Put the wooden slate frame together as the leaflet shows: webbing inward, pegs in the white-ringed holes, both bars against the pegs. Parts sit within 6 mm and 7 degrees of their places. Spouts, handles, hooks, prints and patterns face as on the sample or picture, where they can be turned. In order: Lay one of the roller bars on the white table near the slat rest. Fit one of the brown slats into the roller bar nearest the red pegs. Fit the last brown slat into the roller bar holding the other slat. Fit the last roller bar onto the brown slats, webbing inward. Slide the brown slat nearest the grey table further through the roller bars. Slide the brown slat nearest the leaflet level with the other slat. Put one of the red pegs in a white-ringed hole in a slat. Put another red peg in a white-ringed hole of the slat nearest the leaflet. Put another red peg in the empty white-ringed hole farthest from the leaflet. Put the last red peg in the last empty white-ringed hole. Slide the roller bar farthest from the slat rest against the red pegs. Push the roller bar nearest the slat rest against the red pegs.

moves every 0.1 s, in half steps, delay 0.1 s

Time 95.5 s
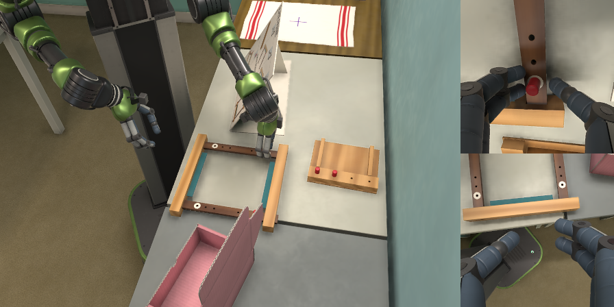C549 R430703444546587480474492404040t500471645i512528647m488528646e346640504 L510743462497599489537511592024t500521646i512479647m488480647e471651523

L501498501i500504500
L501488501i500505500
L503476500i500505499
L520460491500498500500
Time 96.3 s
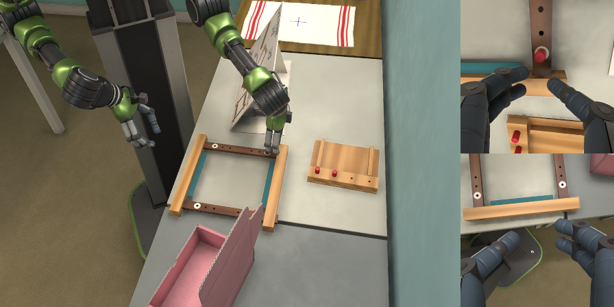C549 R430703444546587480474492404040t500471645i512528647m488528646e346640504 L520733457497599490534511594022t500520646i512482646m488480647e473652516

L613486440503490500500i500499500
L613492440500488500500
L612498442500488500500
L609502445501490499500
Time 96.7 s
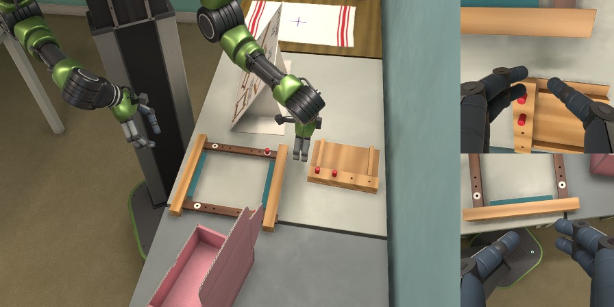C549 R430703444546587480474492404040t500471645i512528647m488528646e346640504 L540732446497599490527510596022t500520646i512481646m488480647e483653500

L602504449501490499500
L582504457501492499500
R499500501 L561504467500494500500
L537502480500496500500
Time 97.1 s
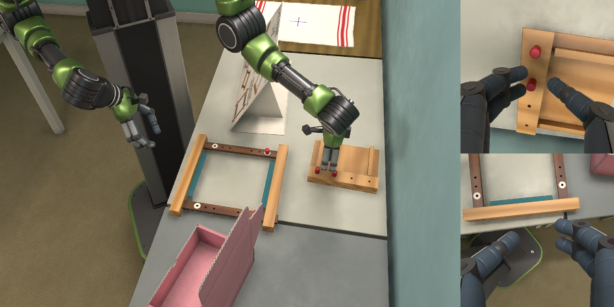C549 R430703444546587480474492404040t500471645i512528647m488528646e346640504 L555733438498600491523509597022t500520646i512481646m488480647e496651487

L521502490
hold
hold
hold
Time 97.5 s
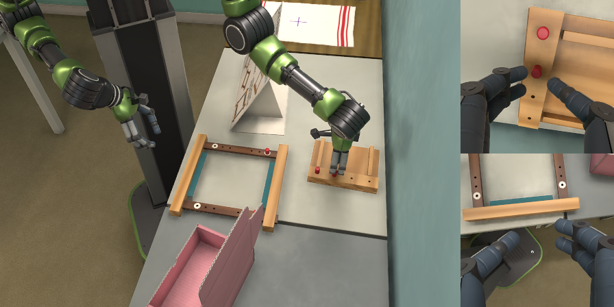C549 R430703444546587480474492404040t500471645i512528647m488528646e346640504 L558733437498600491522510597022t500520646i512481646m488480647e499650484

hold
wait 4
L496510501t500497499i500501500m500502499
L494520503t500494498i500504499m500505499
L494530503t500498500i500501500m500502500
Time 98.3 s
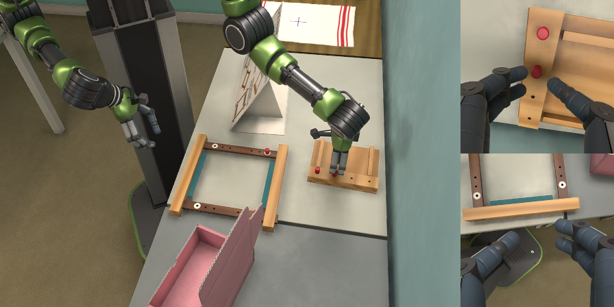C549 R430703444546587480474492404040t500471645i512528647m488528646e346640504 L558734437498600491522509597020t500519645i512482646m488481646e499650484

L497530503t500496499i500503499m500503499
L499524501t500497501i500504501m500504501
L500516503t500496500m500504500
Lt500497501i500504501m500504501
